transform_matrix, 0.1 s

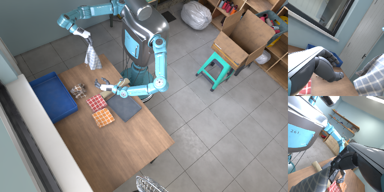R 483 -51 371, -24 25 -94, -43 84 33, 0, tips 12 42 125, 20 47 124, 4 51 126. L 538 137 181, -5 -97 -24, -99 8 -14, 30, tips 15 -24 124, 21 -69 126, 4 -69 125. Base. Camera 932 908 1505, -39 -31 -87, -78 61 13
right matrix: -0.869 -0.431 -0.241 0.483 -0.484 0.840 0.246 -0.051 0.097 0.330 -0.939 0.371; gripper: 0.000; thumb: 0.012 0.042 0.125; index: 0.020 0.047 0.124; middle: 0.004 0.051 0.126
left matrix: -0.152 -0.987 -0.048 0.538 -0.226 0.082 -0.971 0.137 0.962 -0.137 -0.236 0.181; gripper: 0.030; thumb: 0.015 -0.024 0.124; index: 0.021 -0.069 0.126; middle: 0.004 -0.069 0.125
base: 0.000 0.000 0.000

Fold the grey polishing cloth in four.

right matrix: -0.806 -0.538 -0.247 0.479 -0.583 0.792 0.180 -0.051 0.099 0.289 -0.952 0.370; thumb: 0.018 0.066 0.116; index: 0.019 0.034 0.118; middle: 0.005 0.043 0.122
